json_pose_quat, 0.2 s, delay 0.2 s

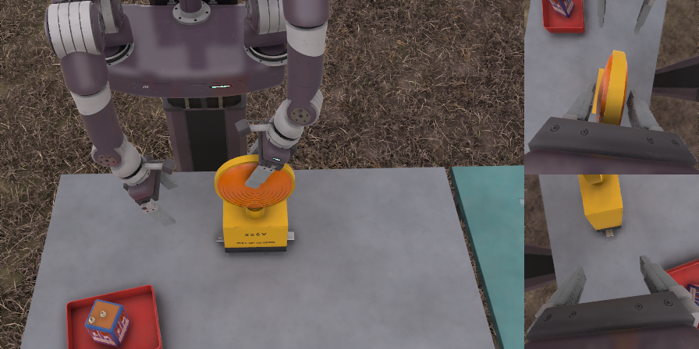R 320 -57 172, 1 43 -90, 100 1 1, 94. L 318 140 288, 1 -44 -90, -100 0 -1, 58. Base. Camera 1067 138 1266, -60 2 -80, 2 100 0
{"right": {"position": [0.320, -0.057, 0.172], "rotation": [0.153, -0.686, -0.693, -0.158], "gripper": 0.094}, "left": {"position": [0.318, 0.140, 0.288], "rotation": [0.158, 0.689, -0.688, 0.162], "gripper": 0.058}, "base": [0.000, 0.000, 0.000]}

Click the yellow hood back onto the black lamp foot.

{"left": {"position": [0.320, 0.160, 0.330], "rotation": [0.159, 0.686, -0.691, 0.161], "gripper": 0.094}}
